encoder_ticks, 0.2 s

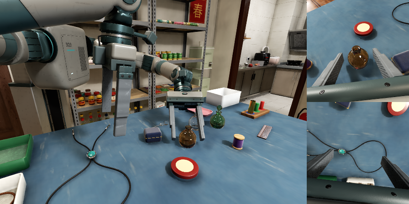R joints 94 70 -80 114 99 -110 -169, 475 -447 141, -12 -7 -99, 56 -83 -1, 128. L joints 77 -5 -87 61 100 -39 149, 672 -329 31, 7 -79 -60, -100 -9 0, 79. Torso joints 592. Camera 615 -776 299, -11 94 -33, 99 12 0
3116,2849,1143,3345,3171,798,126,128,2923,1995,1062,2747,3190,1609,3745,79,592

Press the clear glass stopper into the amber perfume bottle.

3116,2849,1143,3345,3171,798,126,128,2923,1994,1063,2745,3191,1608,3744,40,592
